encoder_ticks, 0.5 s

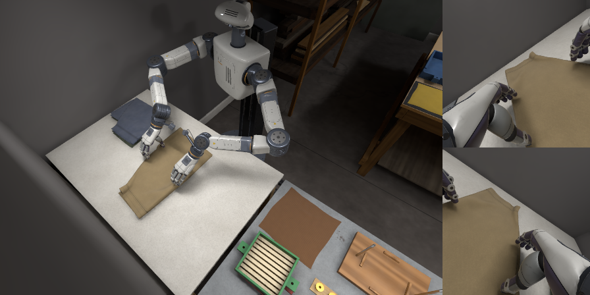R joints 84 10 -94 78 50 -63 72, 644 76 50, 2 8 -100, 99 17 4, 86, tips 15 -4 125, 21 98 125, 4 97 126, -13 98 122, -28 98 106. L joints 72 62 -82 109 42 -57 71, 603 279 52, 14 -12 -98, -98 -17 -12, 86, tips 14 4 125, 21 -98 126, 4 -97 126, -13 -98 122, -28 -97 106. Torso joints 614. Base. Camera 792 897 1061, -35 -50 -80, -81 59 -2
3002,2157,974,2937,2616,1335,2863,86,15,-4,125,21,98,125,4,97,126,-13,98,122,-28,98,106,2863,2755,1115,3284,2526,1396,2857,86,14,4,125,21,-98,126,4,-97,126,-13,-98,122,-28,-97,106,614,0,0,2048

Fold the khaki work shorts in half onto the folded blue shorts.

2979,2142,964,2907,2605,1341,2857,86,15,-4,125,21,98,125,4,98,126,-13,98,122,-28,98,106,2853,2719,1107,3218,2576,1407,2814,86,15,4,125,21,-98,126,4,-98,126,-12,-98,122,-28,-99,105,614,0,0,2048
